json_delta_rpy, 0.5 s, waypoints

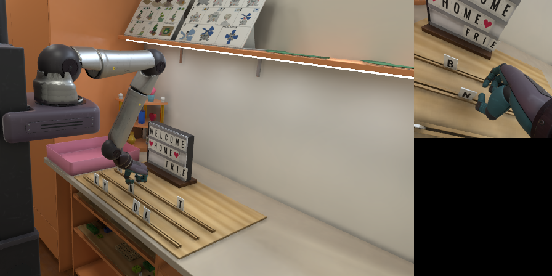R 413 160 74, 11 23 -97, 99 -8 9, 5, tips 18 32 107, 18 62 108, 6 43 74, -10 40 66, -21 40 59. Base. Camera -298 -1041 696, 64 71 -28, 75 -65 8

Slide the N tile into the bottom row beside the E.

{"arm": {"position": {"x": -0.2, "y": 12.9, "z": -26.3}, "rotation": {"roll": -0.1, "pitch": 0.1, "yaw": -0.5}, "thumb": {"thumb_x": -0.4, "thumb_y": -0.6, "thumb_z": -0.2}, "index": {"index_x": -0.1, "index_y": 0.1, "index_z": -0.1}, "middle": {"middle_x": -0.1, "middle_y": 0.2, "middle_z": 0.3}, "ring": {"ring_x": -0.1, "ring_y": 0.3, "ring_z": -0.5}, "little": {"little_x": -0.1, "little_y": 0.0, "little_z": -0.8}}, "base": {"forward": 0.0, "left": -0.1, "turn_left": 0.0}}
